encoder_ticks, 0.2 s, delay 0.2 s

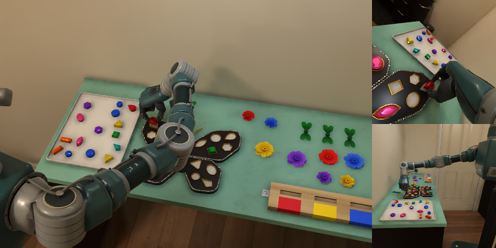R joints 71 17 -76 43 112 -82 -93, 619 -32 825, -1 5 -100, -37 93 5, 11, tips 15 27 124, 16 62 126, 7 45 63, -10 43 56, -22 42 51. Torso joints 666. Base. Camera -218 -618 1967, 57 31 -76, 44 -90 -4
2860,2241,1184,2534,3319,1115,993,11,15,27,124,16,62,126,7,45,63,-10,43,56,-22,42,51,666,0,0,2048

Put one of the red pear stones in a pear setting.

2853,2232,1182,2518,3311,1117,976,0,15,33,123,16,56,124,7,45,64,-10,43,57,-22,41,52,666,0,0,2048
